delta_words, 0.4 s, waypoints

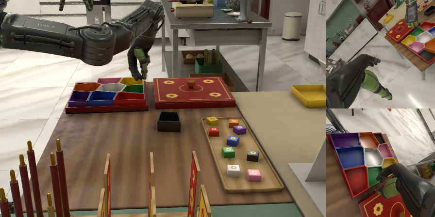R -79 402 1315, 17 96 -23, -59 29 75, 16, tips 15 31 124, 24 62 126, 7 62 125, -10 40 66, -22 39 59. L -357 220 1665, 0 100 0, -100 0 4, 96, tips 15 12 123, 21 -106 124, 4 -106 125, -13 -107 122, -28 -104 102. Base. Camera 495, 0 37 93, 100 1 0

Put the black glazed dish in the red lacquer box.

R right 37 down 1 near 130 ccw 27 tipleft 1 open 1t500500500i500500500m500500500r500500499l500500500 L near 1 B500500500
